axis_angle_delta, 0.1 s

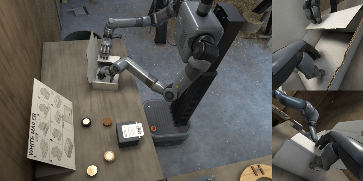R 548 -149 86, 14 59 -79, 18 77 61, 54, tips 17 9 124, 26 79 125, 6 81 125, -15 77 121. L 550 -11 19, 0 0 -100, -79 61 0, 43, tips 17 -15 124, 26 -74 125, 6 -76 125, -15 -76 121. Base. Camera 580 927 1105, -16 -59 -79, -99 13 10

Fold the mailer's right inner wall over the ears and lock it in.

right position: 0.2 0.1 -0.3; rotation: -0.99 -0.11 0.00 0.7; gripper: 3.8; thumb: 0.0 0.7 0.0; index: 0.0 -0.1 0.0; middle: 0.0 -0.2 0.0; ring: 0.0 -0.1 0.0
left position: -0.3 0.5 -1.5; rotation: 0.61 0.74 -0.28 1.6; gripper: 4.3; thumb: -0.2 -0.1 0.0; index: 0.0 -0.1 0.0; middle: 0.0 0.1 0.1; ring: 0.0 0.0 0.0
base: 0.0 0.0 0.0
